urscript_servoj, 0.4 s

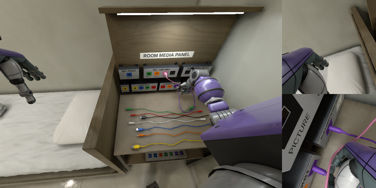R joints 35 42 16 67 40 -79 98, 489 -534 864, 60 48 -64, -22 -67 -71, 0, tips 16 41 106, 19 54 108, 7 44 66, -10 42 58. L joints 98 45 -50 122 63 -107 61, 466 153 1188, 0 0 -100, -100 0 0, 96, tips 15 12 123, 21 -106 124, 4 -106 125, -13 -107 122. Torso joints 484. Base. Head -27 46. Camera 128 -36 1376, 62 -31 -72, -45 -89 0
servoj([0.6174, 0.7257, 0.2794, 1.1781, 0.7062, -1.3859, 1.7063]) # right
rq_move(255) # right
set_thumb([0.016, 0.041, 0.106]) # right
set_index([0.019, 0.054, 0.108]) # right
set_middle([0.007, 0.044, 0.066]) # right
set_ring([-0.010, 0.042, 0.058]) # right
servoj([1.7105, 0.7856, -0.8677, 2.1223, 1.0999, -1.8748, 1.0573]) # left
rq_move(0) # left
set_thumb([0.015, 0.012, 0.123]) # left
set_index([0.021, -0.106, 0.124]) # left
set_middle([0.004, -0.106, 0.125]) # left
set_ring([-0.013, -0.107, 0.122]) # left
set_torso([0.484])
set_base([0.000, 0.000, 0.0000])
set_head([-0.4670, 0.7987])

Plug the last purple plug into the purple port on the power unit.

servoj([0.5936, 0.7249, 0.2937, 1.2037, 0.7126, -1.3799, 1.7067]) # right
rq_move(219) # right
set_thumb([0.018, 0.026, 0.107]) # right
set_index([0.017, 0.068, 0.107]) # right
set_middle([0.006, 0.044, 0.074]) # right
set_ring([-0.010, 0.041, 0.065]) # right
servoj([1.7096, 0.7862, -0.8678, 2.1235, 1.0999, -1.8746, 1.0580]) # left
set_base([0.000, 0.000, 0.0007])
